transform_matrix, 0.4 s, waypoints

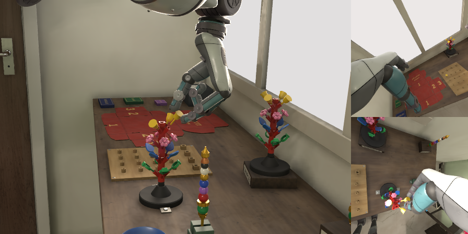R 719 -294 216, -64 18 -75, 51 -63 -59, 6, tips 22 38 153, 24 73 155, 9 56 78. L 610 251 538, 0 0 -100, -100 0 0, 119, tips 22 14 152, 30 -130 154, 6 -130 154. Camera 481 -1182 463, 23 93 -27, 97 -24 2
right matrix: 0.570 0.512 -0.642 0.719 0.760 -0.625 0.176 -0.294 -0.311 -0.589 -0.746 0.216; gripper: 0.006; thumb: 0.022 0.038 0.153; index: 0.024 0.073 0.155; middle: 0.009 0.056 0.078
left matrix: 0.001 -1.000 0.001 0.610 -1.000 -0.001 -0.002 0.251 0.002 -0.001 -1.000 0.538; gripper: 0.119; thumb: 0.022 0.014 0.152; index: 0.030 -0.130 0.154; middle: 0.006 -0.130 0.154

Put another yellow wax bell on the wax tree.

right matrix: 0.570 0.513 -0.642 0.719 0.760 -0.626 0.176 -0.292 -0.312 -0.588 -0.746 0.214; gripper: 0.000; thumb: 0.023 0.051 0.150; index: 0.026 0.062 0.152
left matrix: 0.000 -1.000 0.000 0.611 -1.000 0.000 0.000 0.251 0.000 0.000 -1.000 0.537
